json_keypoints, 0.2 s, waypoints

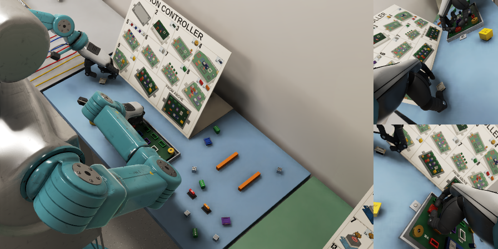R 393 110 819, 0 5 -100, 100 2 1, 4, tips 18 34 106, 19 60 107, 6 45 62. L 446 340 819, 2 -2 -100, -62 78 -3, 23, tips 17 -20 106, 17 -73 108, 6 -44 74. Base. Camera -58 -648 1917, 42 47 -78, 76 -65 1
{"right": {"points": [392.3, 104.0, 939.2, 380.9, 109.4, 819.3, 404.7, 109.9, 819.4], "thumb": [17.7, 34.0, 106.1], "index": [19.2, 60.3, 107.4], "middle": [6.4, 45.4, 62.4]}, "left": {"points": [443.4, 342.1, 939.0, 432.3, 356.4, 818.5, 458.9, 322.9, 819.7], "thumb": [16.7, -20.5, 106.5], "index": [16.6, -73.0, 107.7], "middle": [6.5, -43.5, 73.9]}, "base": [0.0, 0.0, 0.000]}

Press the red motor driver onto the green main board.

{"right": {"points": [391.9, 104.0, 940.0, 382.6, 109.5, 820.1, 402.6, 109.9, 820.2], "thumb": [18.4, 40.8, 102.6], "index": [19.2, 53.2, 104.6], "middle": [6.4, 45.4, 62.3]}, "left": {"points": [443.0, 342.5, 939.1, 431.8, 357.0, 818.6, 458.8, 323.1, 819.7], "thumb": [16.6, -20.3, 106.4], "index": [16.7, -73.1, 107.7], "middle": [6.5, -43.5, 74.1]}, "base": [0.0, -0.1, 0.000]}
